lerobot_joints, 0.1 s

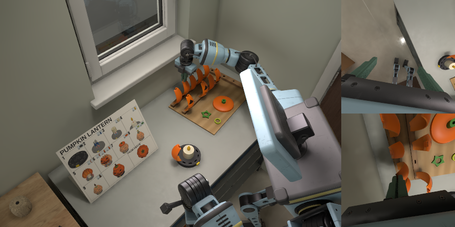R joints 116 85 -72 81 -94 99 -52, 443 -640 165, 4 -3 -100, -73 68 -5, 4. L joints 151 37 -95 96 -65 100 -119, 494 179 307, 0 0 -100, 0 -100 0, 110. Torso joints 338. Base. Camera 574 527 1262, -3 -64 -77, -100 5 -1
{"right_j1.pos": 115.5, "right_j2.pos": 84.6, "right_j3.pos": -71.9, "right_j4.pos": 80.5, "right_j5.pos": -94.1, "right_j6.pos": 99.1, "right_j7.pos": -52.1, "right_grip.pos": 3, "left_j1.pos": 151.5, "left_j2.pos": 36.9, "left_j3.pos": -94.8, "left_j4.pos": 96.3, "left_j5.pos": -64.8, "left_j6.pos": 100.2, "left_j7.pos": -119.2, "left_grip.pos": 100, "t1.pos": 338.0, "forward.pos": 0.0, "left.pos": 0.0, "turn_left.pos": 0.0}

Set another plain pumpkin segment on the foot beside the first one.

{"right_j1.pos": 117.2, "right_j2.pos": 86.0, "right_j3.pos": -69.8, "right_j4.pos": 83.8, "right_j5.pos": -93.7, "right_j6.pos": 103.1, "right_j7.pos": -50.3, "right_grip.pos": 0, "left_j1.pos": 151.5, "left_j2.pos": 36.9, "left_j3.pos": -94.8, "left_j4.pos": 96.4, "left_j5.pos": -64.8, "left_j6.pos": 100.2, "left_j7.pos": -119.2, "left_grip.pos": 100, "t1.pos": 338.1, "forward.pos": 0.0, "left.pos": 0.0, "turn_left.pos": 0.0}
